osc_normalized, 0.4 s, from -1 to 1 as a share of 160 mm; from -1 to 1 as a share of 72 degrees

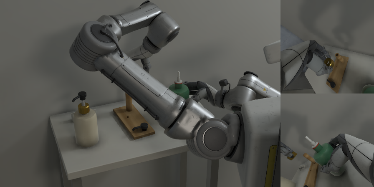R 512 295 78, -5 96 -26, 100 5 0, 71, tips 11 7 134, 25 93 135, 7 94 135, -11 95 131. L 482 444 167, 0 -1 -100, -25 -97 0, 28, tips 15 -28 134, 26 -72 135, 6 -74 135, -11 -47 60. Camera -927 378 952, 86 3 -51, 2 -100 -3

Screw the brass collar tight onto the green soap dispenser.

[0.000, 0.001, 0.000, 0.000, 0.000, 0.000, -0.08, 0.000, 0.000, 0.000, 0.000, 0.000, 0.000, 0.000, 0.000, 0.000, 0.000, 0.000, 0.000, 0.086, -0.427, 0.323, 0.000, -0.001, 0.007, 0.74, 0.000, 0.000, 0.000, 0.000, 0.000, 0.000, 0.000, 0.000, 0.000, 0.000, 0.000, 0.000]
